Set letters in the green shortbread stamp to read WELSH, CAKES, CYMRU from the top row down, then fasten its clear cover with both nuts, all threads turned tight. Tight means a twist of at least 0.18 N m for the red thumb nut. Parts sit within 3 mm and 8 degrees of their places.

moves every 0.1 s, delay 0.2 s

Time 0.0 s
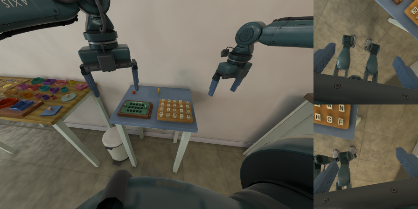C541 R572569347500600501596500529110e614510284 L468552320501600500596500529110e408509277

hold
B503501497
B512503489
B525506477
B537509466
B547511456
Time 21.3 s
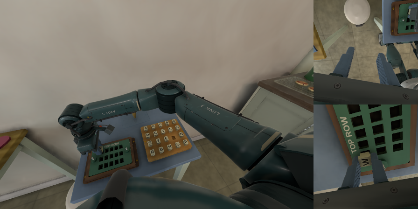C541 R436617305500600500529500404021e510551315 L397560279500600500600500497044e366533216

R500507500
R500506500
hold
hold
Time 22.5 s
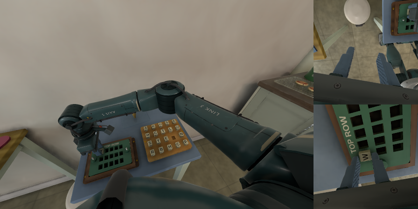C541 R436616305500600500529500404024e510551314 L397560279500600500600500497044e366533216

R543490510
R550498511
R553502512
R554502512
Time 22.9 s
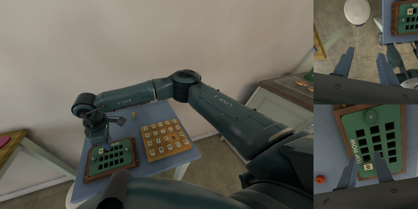C541 R451608308499600500529501404032e522546321 L397560279500600500600500497044e366533216

R554501512
R553501511
R553501512
R553502512
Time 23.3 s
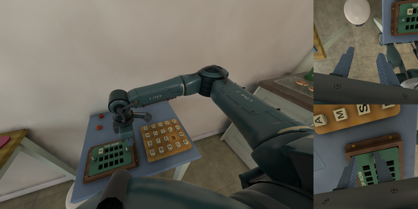C541 R473609313499600500529501404032e544545327 L397560279500600500600500497044e366533216

R553501512e553495494
R552502511e551495490
R549505510
R540511508
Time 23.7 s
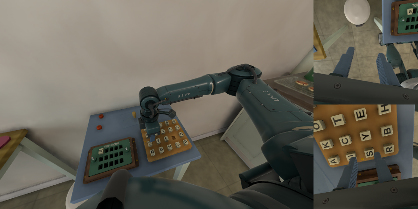C541 R495609318499600500529501404032e567544326 L397560279500600500600500497044e366533216

R527516506
R514515503
R505508501
R501502500
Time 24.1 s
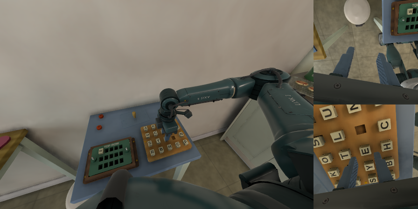C541 R510614321499600500529500404032e584545321 L397560279500600500600500497044e366533216

hold
hold
R500509500
R500516500500501500500
R500514500
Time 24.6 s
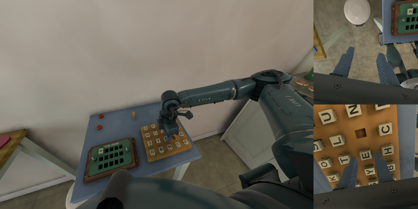C541 R511615321500600500529500404032e585546321 L397560279500600500600500497044e366533216

R500507500500500500485
R500503500
R500502500
hold
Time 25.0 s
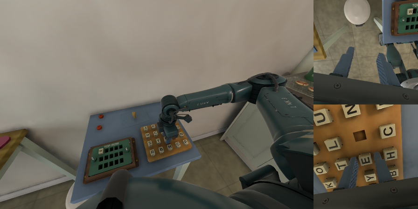C541 R511620321500600500529500404027e584548321 L397560279500600500600500497044e366533216

R500500500
R500499500500500500494
R500497500
R500488501
R498477500
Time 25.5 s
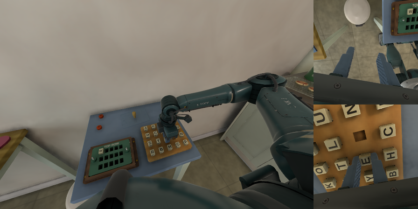C541 R511620321500600500529500404021e584549321 L397560279500600500600500497044e366533216

R492469498
R482467496
R467477494e468488512
R455490491e454494515
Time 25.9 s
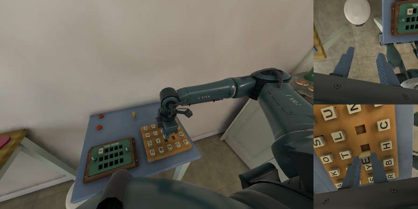C541 R509610320500600500529500404021e584545321 L397560279500600500600500497044e366533216

R449499489e447498513
R448501489
R448501489
R448499489
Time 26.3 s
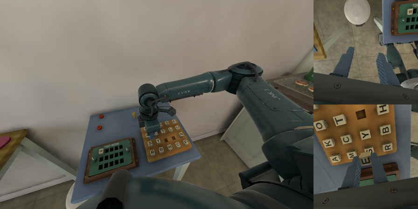C541 R490606316500600500529500404021e567542326 L397561279500600500600500497044e366533216

R448500489
R448500489
R448500489
R449501489
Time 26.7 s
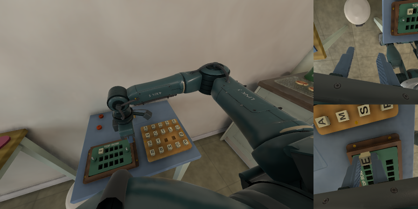C541 R468606312500600500529500404021e544543327 L397560279500600500600500497044e366533216

R452504490
R458508491
R473516495
R487521498
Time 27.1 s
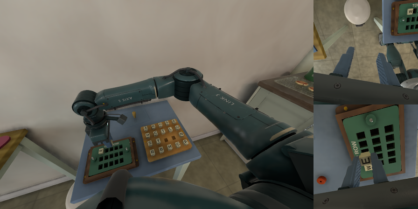C541 R447607307500600500529500404021e523545322 L397560279500600500600500497044e366533216

R497516500500499500500
hold
hold
hold
